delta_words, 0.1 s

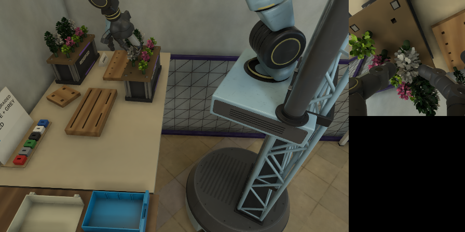R -188 498 921, 19 93 31, -81 -3 58, 34, tips 0 -30 176, 30 94 176, 0 28 178, -30 95 176. Base. Camera 1521, 0 70 71, 100 0 0

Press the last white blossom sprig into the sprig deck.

R right 0 open 7t500495500i500501500m500504500r500500500 B500500500
